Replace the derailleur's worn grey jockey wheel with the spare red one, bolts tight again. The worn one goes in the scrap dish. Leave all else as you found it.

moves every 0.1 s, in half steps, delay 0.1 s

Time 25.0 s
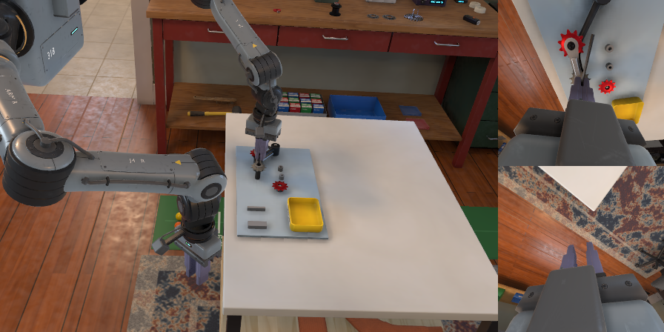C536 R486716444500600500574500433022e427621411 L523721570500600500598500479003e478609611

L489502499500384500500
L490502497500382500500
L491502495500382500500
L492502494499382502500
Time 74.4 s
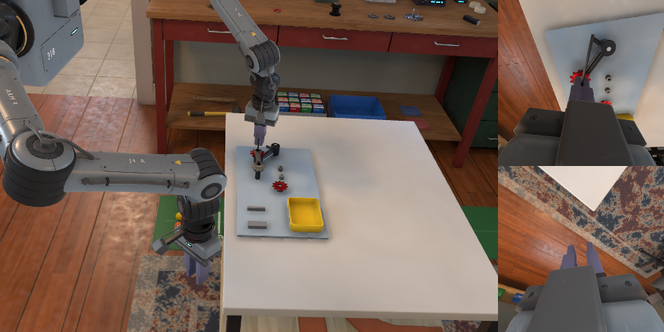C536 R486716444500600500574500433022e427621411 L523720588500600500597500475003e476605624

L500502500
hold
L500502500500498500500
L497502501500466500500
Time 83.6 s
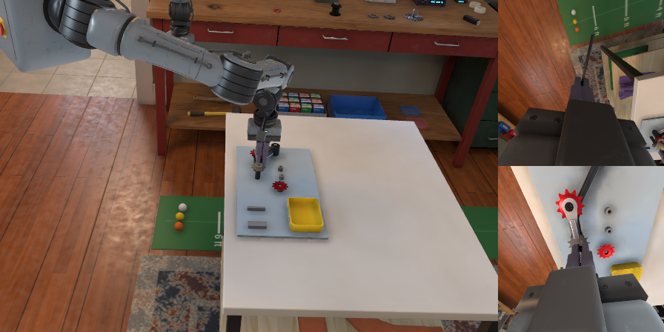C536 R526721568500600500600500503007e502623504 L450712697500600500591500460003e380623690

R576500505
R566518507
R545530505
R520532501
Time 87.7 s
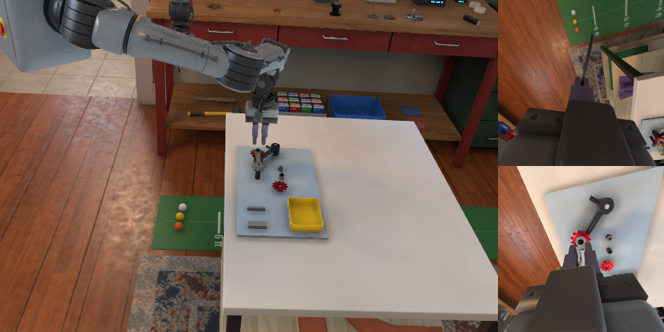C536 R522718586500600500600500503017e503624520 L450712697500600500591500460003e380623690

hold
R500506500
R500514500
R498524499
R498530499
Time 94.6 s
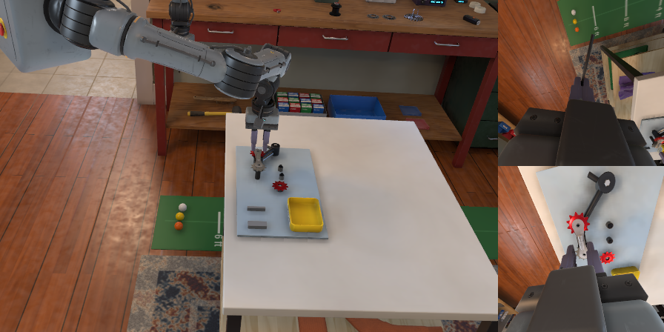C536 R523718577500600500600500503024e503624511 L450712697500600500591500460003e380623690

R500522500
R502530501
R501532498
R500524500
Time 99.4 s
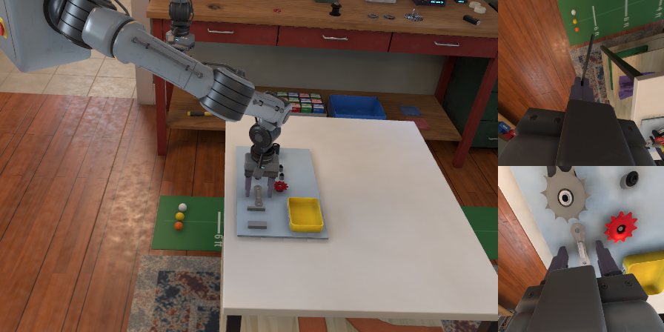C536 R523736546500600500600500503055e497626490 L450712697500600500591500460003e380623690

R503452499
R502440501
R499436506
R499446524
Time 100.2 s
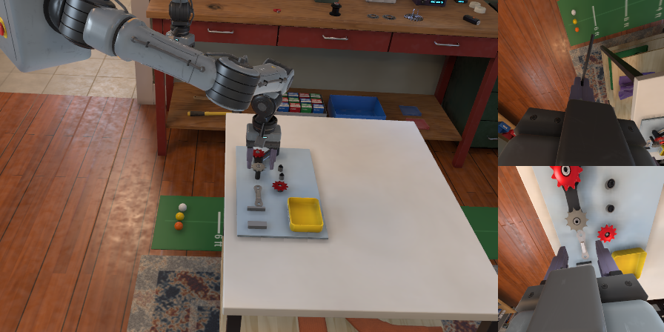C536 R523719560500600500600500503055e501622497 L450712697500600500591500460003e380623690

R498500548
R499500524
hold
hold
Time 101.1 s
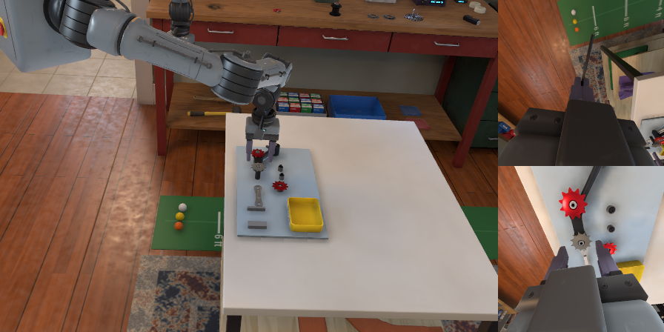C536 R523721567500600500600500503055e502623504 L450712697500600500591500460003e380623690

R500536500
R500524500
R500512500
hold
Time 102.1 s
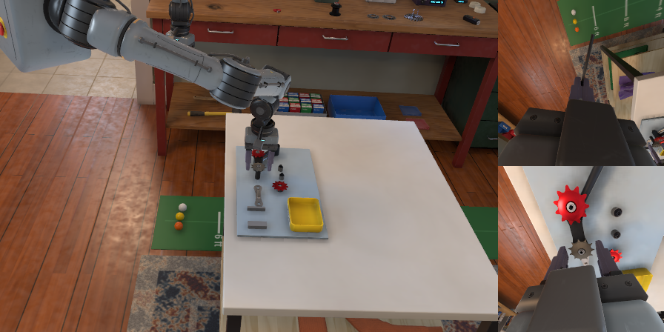C536 R523729567500600500600500503045e501627505 L450712697500600500591500460003e380623690

R500500500500500500460
R500500500500500500490
R500494500500500500490
R500482500500500500490
R500470500
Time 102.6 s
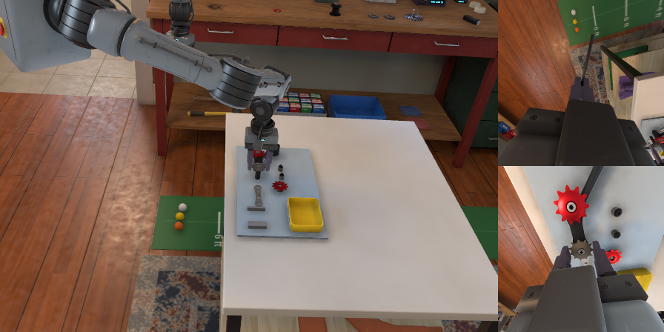C536 R523729567500600500600500503044e501627505 L450712697500600500591500460003e380623690

R500462500
R518466478
R551480436
R569492409
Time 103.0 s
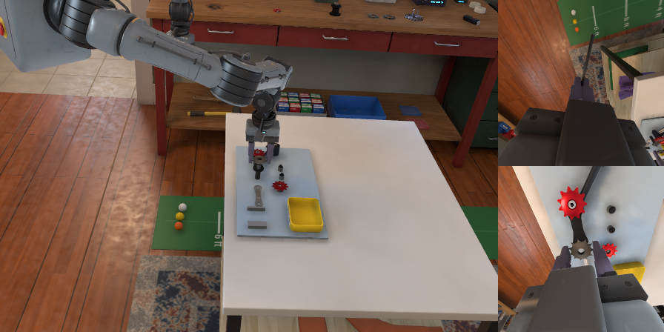C536 R526721564500600500600500503044e501622499 L450712697500600500591500460003e380623690

R569496409
R563500416e493482465
R564500418e497482476
R566500415
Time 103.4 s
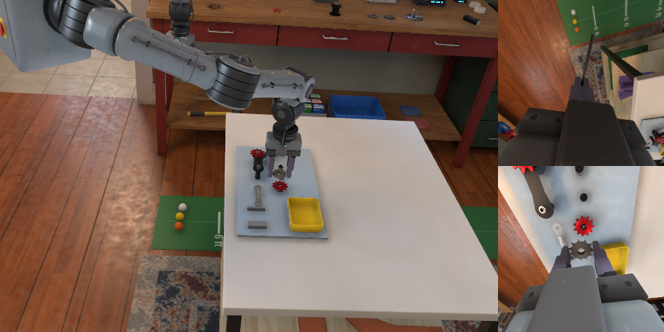C536 R539720546499600500600501503044e500620493 L450712697500600500591500459003e380623690

R566502415
R555512427
R541524447
R523532469
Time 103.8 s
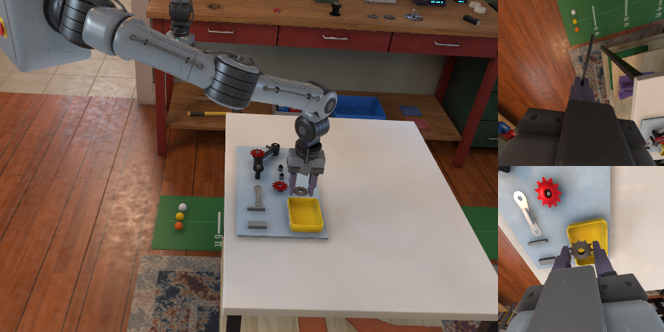C536 R553721528499600500600501503044e499619490 L450712696500600500591500460003e380623690

R510530485
R502522496
hold
R500502500
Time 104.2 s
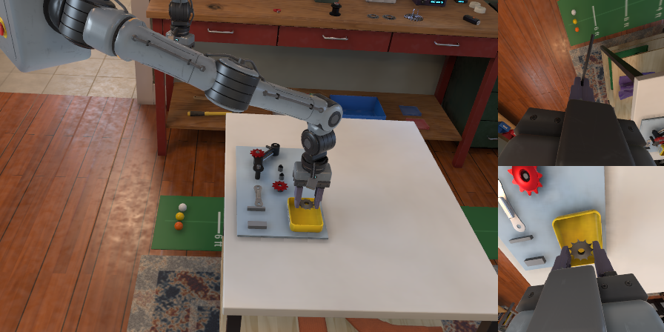C536 R556728524500600500600500503044e500622493 L450712697500600500591500460003e380623690

hold
hold
R499510497
R500520496
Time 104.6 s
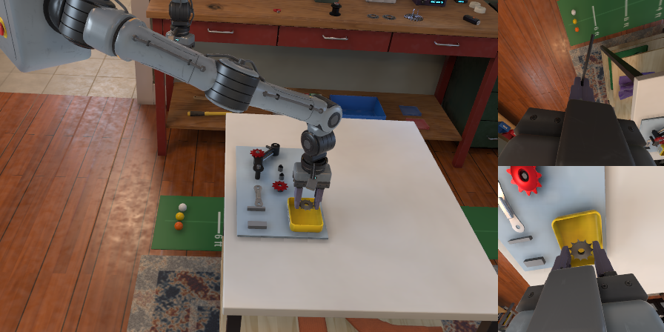C536 R556728524500600500600500503044e500622493 L450712697500600500591500460003e380623690

R499534497
R500542500
R500536500
R502524501
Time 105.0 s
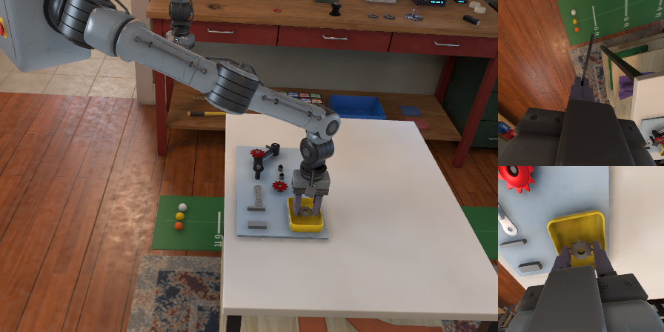C536 R556734523500600500600500503044e499626496 L450712697500600500591500460003e380623690

R501512498
R500504500
hold
hold
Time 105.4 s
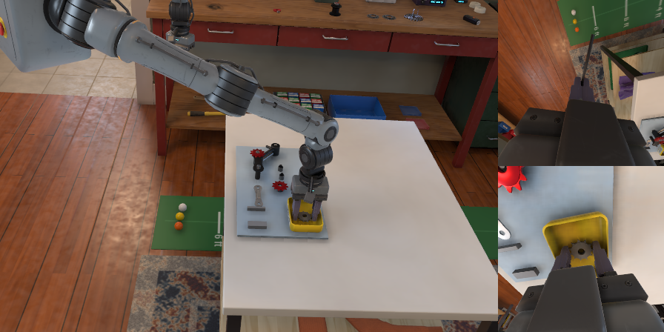C536 R556738523500600500600500503044e499628498 L450712697500600500591500460003e380623690

R500500500500500500510
hold
hold
hold
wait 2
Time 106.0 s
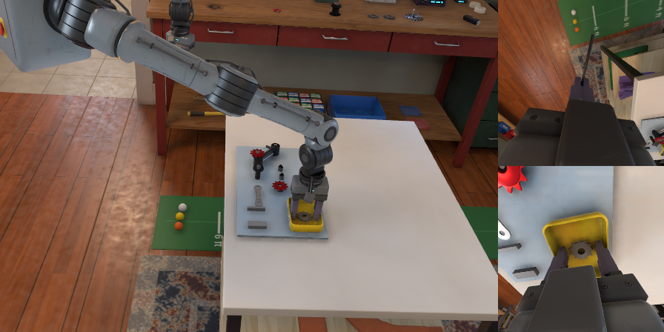C536 R556738523500600500600500503054e499628498 L450712697500600500591500460003e380623690

R500498500
R500490500
R502480501
R500464500
R500454500
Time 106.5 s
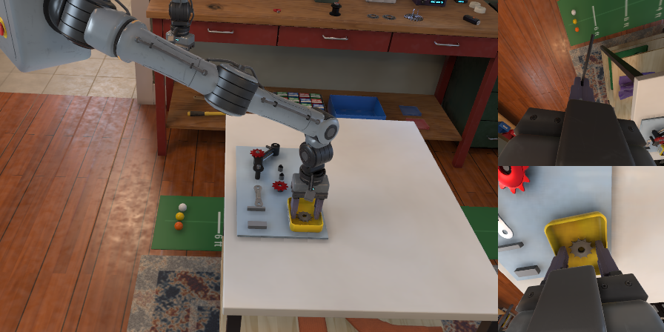C536 R556735523500600500600500503054e499625495 L450712697500600500591500460003e380623690

R500456500
R495464509500500500500
R473480553
R450496598e506500519
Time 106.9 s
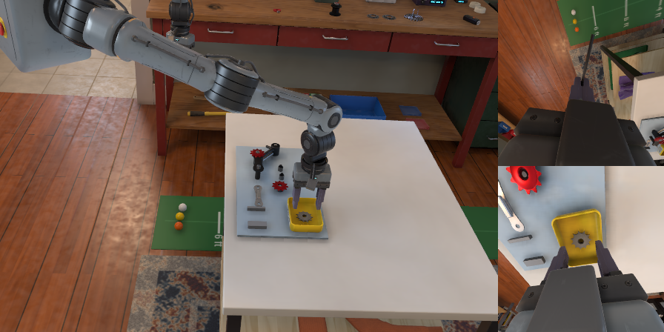C536 R555726525500600500600500502054e499621492 L450712696500600500591500460003e380623690

R443504608e508502529
R450504594
R460506574
R469510561
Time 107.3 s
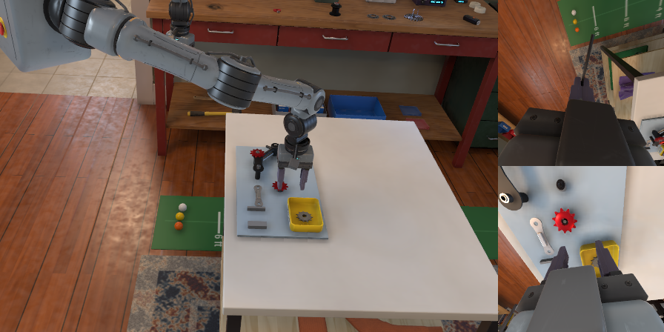C536 R544726547500600500600500503054e501623499 L450712697500600500591500460003e380622690

R479512541
R488510523
R496506507
hold
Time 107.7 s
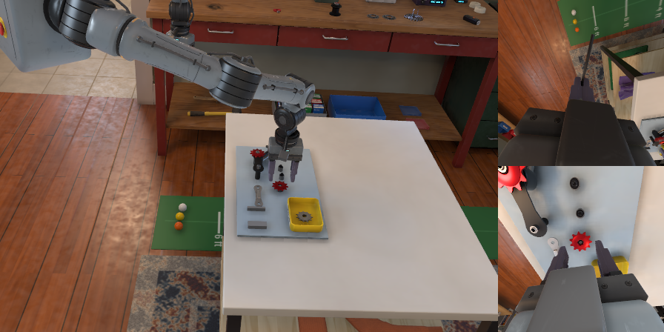C536 R540728554500600500600500503054e501625502 L450712697500600500591500460003e380622690

hold
hold
R500506500
R501514498
R499524497
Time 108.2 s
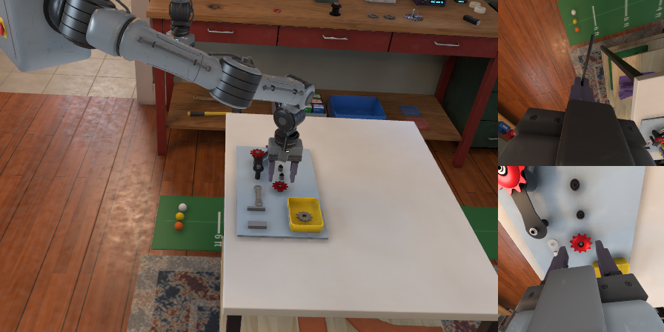C536 R540730554500600500600500503054e501626503 L450712697500600500591500460003e380622690

R501530498
R500526500
R500516500
R500508500
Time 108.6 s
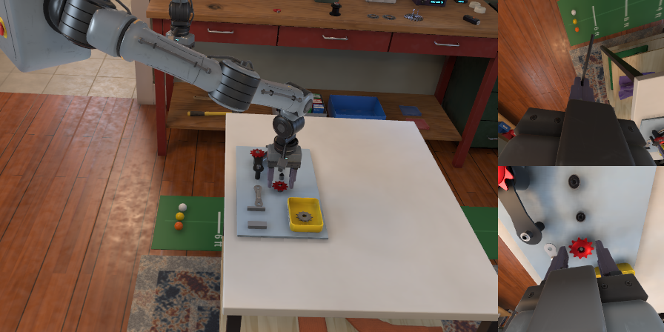C536 R540735554500600500600500503054e501628505 L450712697500600500591500460003e380622690

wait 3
R500500500500500500460
R500500500500500500460
R500500500500500500460
hold
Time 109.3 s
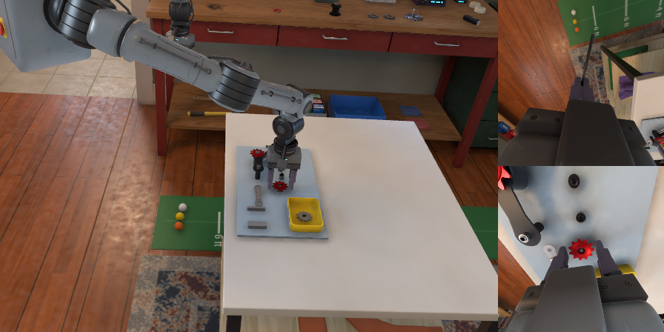C536 R540736554500600500600500503052e501628505 L450712697500600500591500460003e380622690

R500500500500500500460
R500500500500500500490
R500494500500500500490
R500486500500500500490
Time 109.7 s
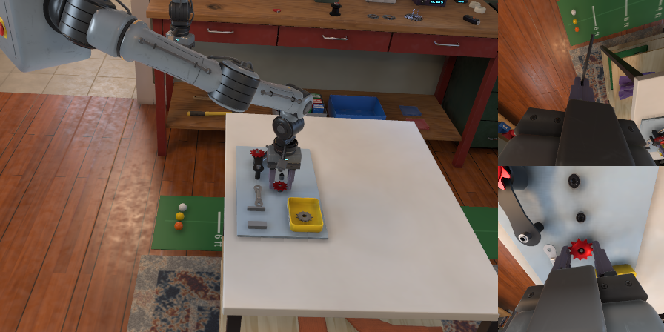C536 R540735554500600500600500503044e501628505 L450712697500600500591500460003e380622690

R502472501
R500458500
R496450503
R489452508
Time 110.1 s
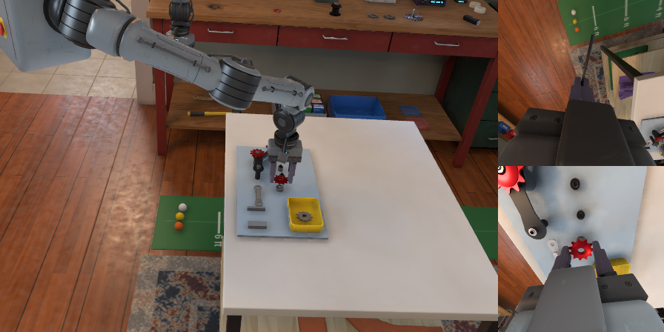C536 R540728554500600500600500503044e501626502 L450712697500600500591500460003e380622690

R473462522
R453478535e504490502
R444490543
R442498547
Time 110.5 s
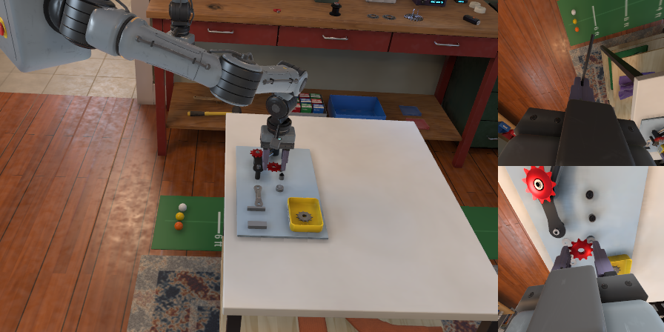C536 R531721561500600500600500503044e502622501 L450712697500600500591500460003e380623690

R450502537
R466502523
R485502512
hold
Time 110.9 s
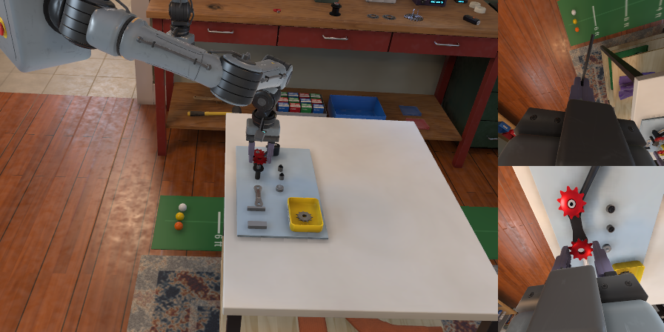C536 R523722567500600500600500503044e502624503 L450712697500600500591500460003e380623690

hold
hold
R500508500
R500518500
R500526500
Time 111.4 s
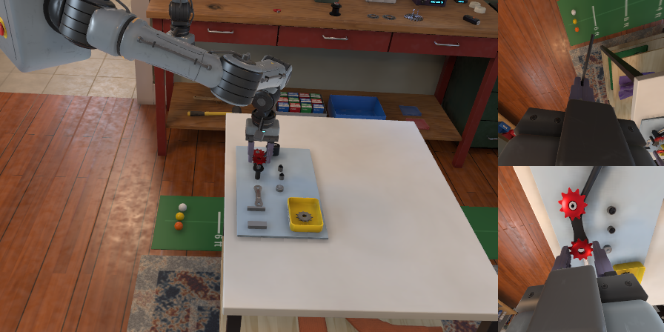C536 R523723567500600500600500503044e502625504 L450712697500600500591500460003e380623690

R500528500
R500522500
R500516500
hold
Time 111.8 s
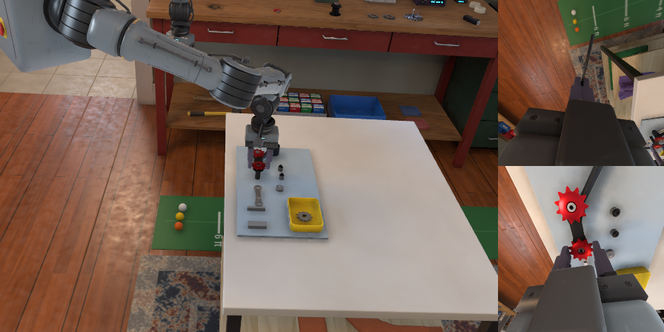C536 R523728567500600500600500503044e501627505 L450712697500600500591500460003e380623690

hold
hold
R500502500500500500510
hold
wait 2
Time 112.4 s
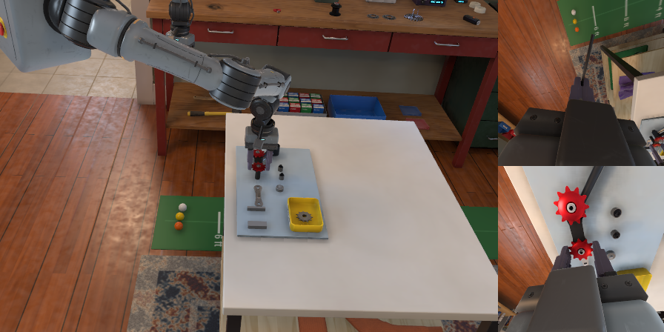C536 R523729567500600500600500503048e501627505 L450712697500600500591500460003e380623690

hold
hold
R500498500
R500490500
R500482500
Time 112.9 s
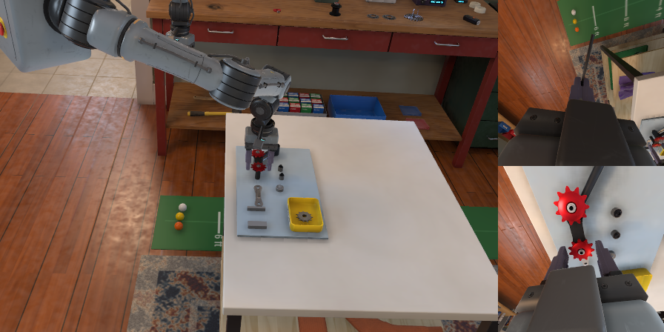C536 R523729567500600500600500503054e501627505 L450712697500600500591500460003e380623690

R500474500
R499468493
R501472458
R504484421
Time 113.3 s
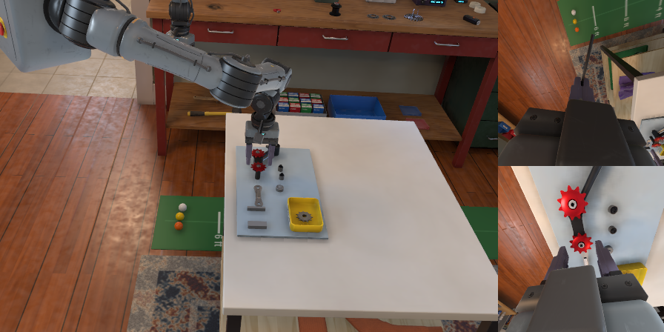C536 R523723566500600500600500503054e501625503 L450712697500600500591500460003e380623690

R502500409
R501512424
R500528451e490494468
R501540471
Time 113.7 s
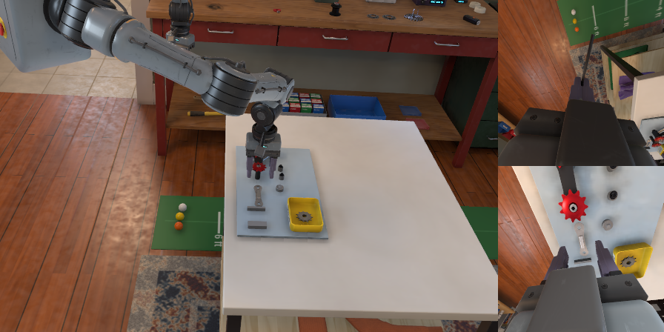C536 R523725547500600500600500503054e498622488 L450712696500600500591500460003e380623690

R502534487
R500524496
R500512500
hold
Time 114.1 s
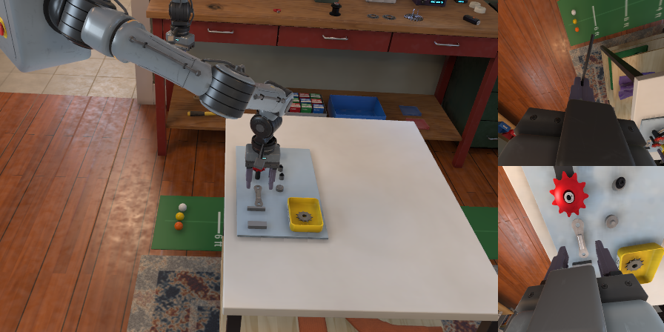C536 R524730546500600500600500503054e497623488 L450712697500600500591500460003e380623690

hold
R500506500500500500466
R500516500
R498526499
R498530499
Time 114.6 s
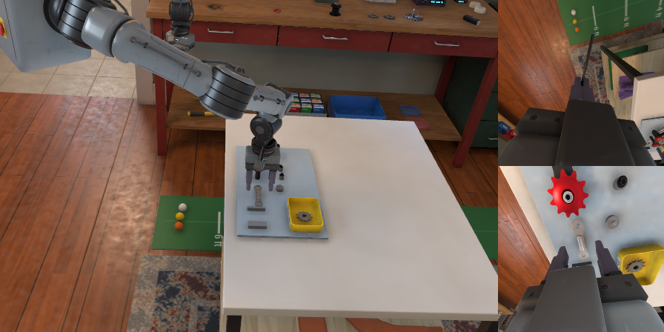C536 R524733546500600500600500503050e497625489 L450712697500600500591500460003e380623690

R500526500
R502518501501502498500
R500508500
R498502499500500500500
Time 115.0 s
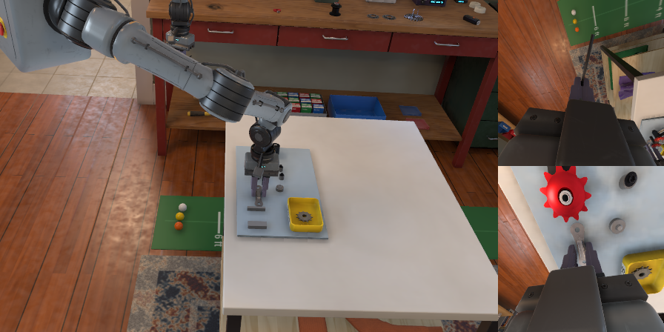C536 R524738546500600500600500502020e497627490 L450712697500600500591500460003e380623690

R500500500
hold
R500500500500500500480
hold
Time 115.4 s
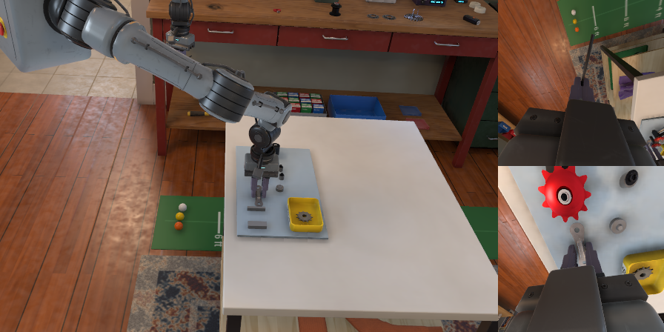C536 R523738545500600500600500502020e497627490 L450712697500600500591500460003e380623690

R500500500
hold
hold
hold
R500498500
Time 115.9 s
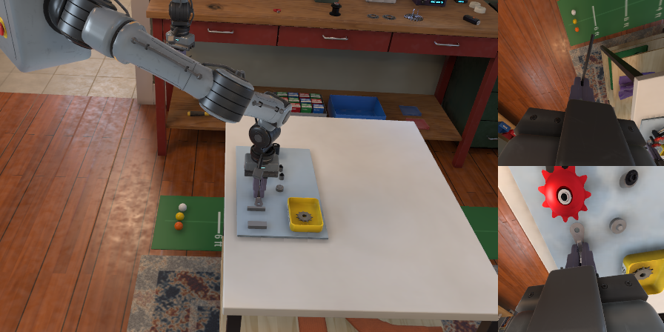C536 R524738545500600500600500502008e497627490 L450712697500600500591500460003e380623690

R500490500
R500480500
R500464500
R500450500
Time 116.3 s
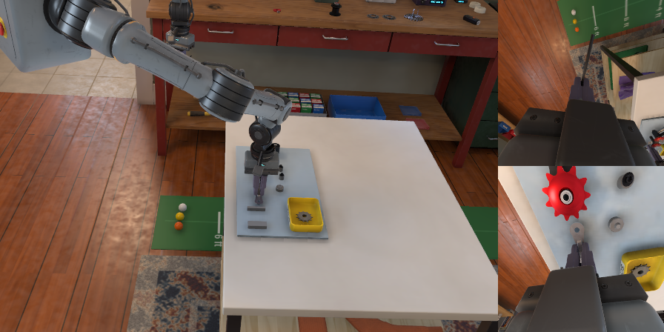C536 R523733546500600500600500502008e497625489 L450712697500600500591500460003e380623690

R501444507
R500446518
R500460540
R499476560
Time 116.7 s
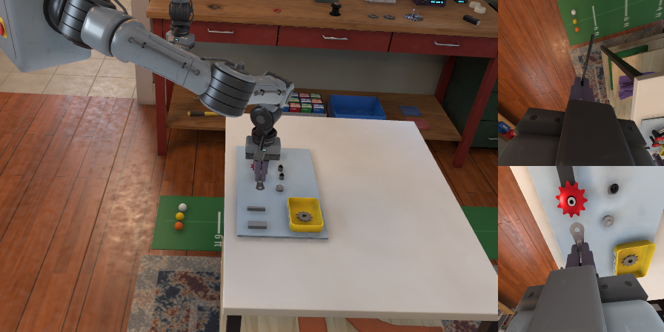C536 R523722550500600500600500502008e498622489 L450712696500600500591500460003e380623690

R498490580e519506564
R497498590500498500500e519508577
R498500589
R498500575
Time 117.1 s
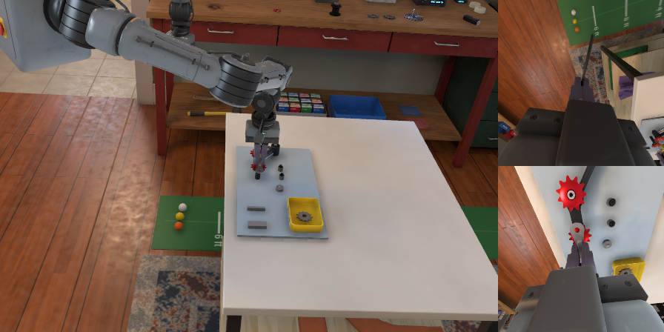C536 R523721566500600500600500503008e501623500 L450712697500600500591500460003e380622690

R500500554
R499500533
R500500513
hold
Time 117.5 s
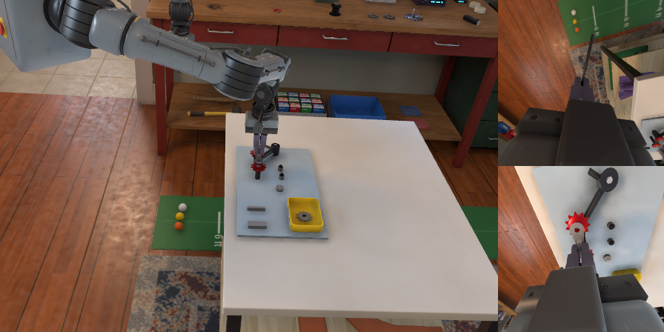C536 R523721576500600500600500503008e503625512 L450712697500600500591500460003e380622690

hold
hold
R500506500
R500512500
R498516499
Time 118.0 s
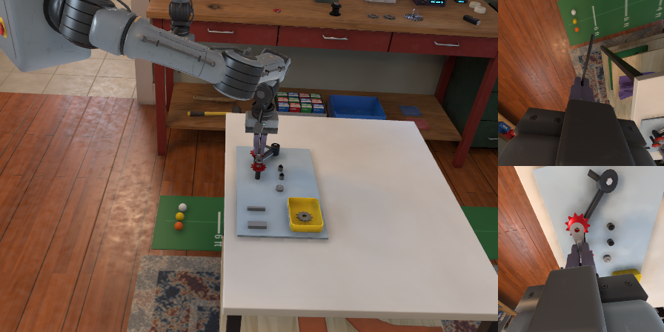C536 R523722576500600500600500503008e502625512 L450712697500600500591500460003e380622690

R498518499
R500514500
R500510500
hold
